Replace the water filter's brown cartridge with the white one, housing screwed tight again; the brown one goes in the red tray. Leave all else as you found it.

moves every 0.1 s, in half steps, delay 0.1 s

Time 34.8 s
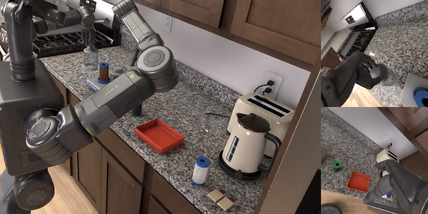C530 R498604517500600499586500552096t515488623i521606624m504606625r487607622l472604602e507574432 L420647650499600500507500400031t516476624i521429625m503430626r487436622l472435609e360607576

L499554496500512500500
L501530496502504499500
hold
hold
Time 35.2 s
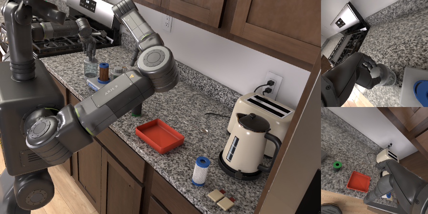C530 R498604517500600499586500552096t515488623i521606624m504606625r487607622l472604602e507574432 L420660650500600500495500400031t516476624i521429625m503430626r487436622l472435609e356612575

L499498498
hold
Lt501477493i499514496m501509497
Lt500498500i500501500m500501500
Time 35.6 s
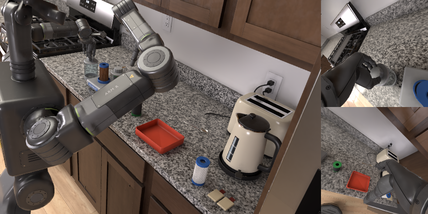C530 R498604517500600499586500552096t515488623i521606624m504606625r487607622l472604602e507574432 L419660650500600500495500400031t516476624i521429625m503430626r487436622l472435609e356612575

Lt500501500i500499500m500499500r500499500l500499500
Lt500501500i500499500m500499500r500498500l500498500
Lt500501500i500498500m500498500r500497500l500497500
Lt500502500i500498500m500497500r500496500l500496500
L501488498t500508500i500492500m500492500r500489500l500488500
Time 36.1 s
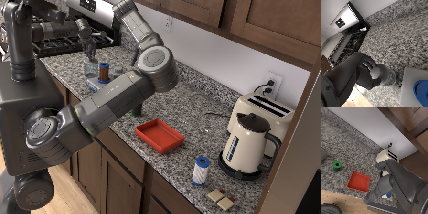C530 R498604517500600499586500552096t515488623i521606624m504606625r487607622l472604602e507574432 L419660650500600500495500400037t516479624i521426626m503427626r487434622l472432609e356612575

L501472498t500512500i500488500m500488500r500488500l500484500
L503454495500502500500t500515500i500484500m501485500r500483500l500481500
L507446488500506500500t500513500i500486500m501487500r500485500l501485499
L520450475500508500500i500493500m501493500r500487499
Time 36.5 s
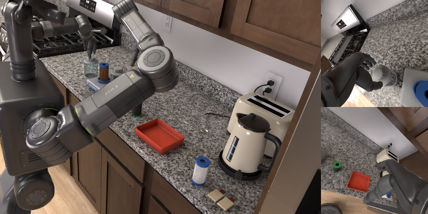C530 R498604517500600499586500552096t515488623i521606624m504606625r487607622l472604602e507574432 L420654649500600500494500400065t515492625i521412626m504413626r487418622l472412609e356611575

L533468459500510500500i500499500l501497499
L548484444500512500500
L558494430500512500500r500499500l500499500
L563494426500512500500
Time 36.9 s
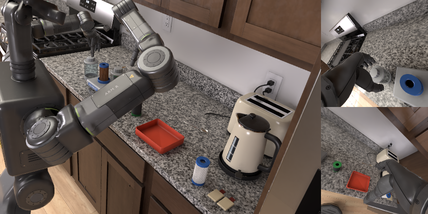C530 R498604517500600499586500552096t515488623i521606624m504606625r487607622l472604602e507574432 L428648640500600500487500401075t515498625i521408626m504409626r487408621l473407608e357610575

L562496429500512500500
L554496438500512500500
L538496453498510501500
L522496470498508501500
